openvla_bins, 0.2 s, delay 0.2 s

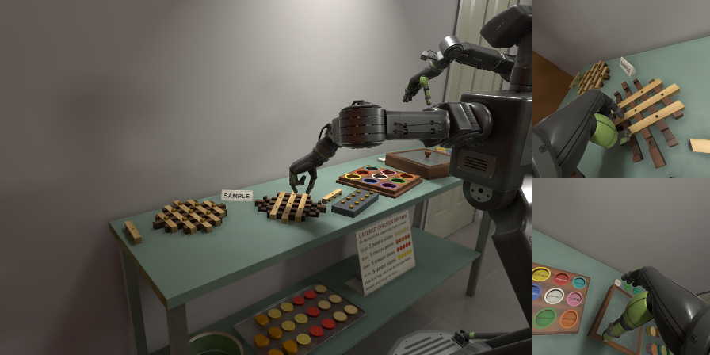R 596 -304 1389, 0 95 33, -42 -29 86, 96, tips 15 -12 123, 21 106 124, 4 106 125, -13 107 122, -28 104 102. L 116 41 1144, 1 93 37, 98 6 -18, 12, tips 15 -28 124, 15 -67 125, 6 -44 73, -10 -40 65, -22 -39 58. Base. Camera 484, 0 -95 -32

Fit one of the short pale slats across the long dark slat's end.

128 128 128 128 128 128 255 128 128 128 128 128 128 128 128 128 128 128 128 128 128 128 128 128 128 128 128 128 33 128 128 128 128 128 128 128 128 129 128 128 128 128 128 128 128 128 128
